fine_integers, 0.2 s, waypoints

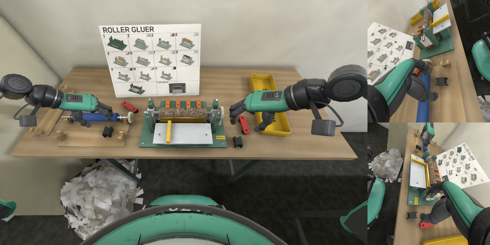R 357 -192 936, 1 1 -100, 46 89 1, 56, tips 15 12 125, 24 82 125, 6 83 126, -10 40 66, -21 39 60. L 416 324 862, 0 1 -100, -41 91 1, 60, tips 15 -8 125, 23 -82 125, 6 -83 126, -10 -40 66, -21 -39 59. Base. Head 0 50. Camera 121 0 1300, 55 0 -83, 0 -100 0
35703,-19233,93621,7494,30468,110,5579,1496,1158,12453,2365,8194,12540,604,8278,12551,-1016,3988,6616,-2111,3867,6000,41584,32358,86248,-6632,30666,108,5986,1475,-765,12456,2337,-8159,12546,614,-8344,12554,-998,-4011,6572,-2130,-3899,5925,0,0,0,23,8784

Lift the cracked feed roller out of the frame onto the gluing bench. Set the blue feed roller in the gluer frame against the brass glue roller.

36703,-16992,94526,9929,29761,86,5071,1497,1427,12436,2364,7983,12538,606,7976,12551,-1023,4004,6548,-2081,3858,6007,42179,32873,86211,-8756,30150,81,5602,1475,-1017,12478,2335,-7926,12543,614,-7866,12504,-1005,-4033,6559,-2107,-3961,5848,-10,4,0,28,8774
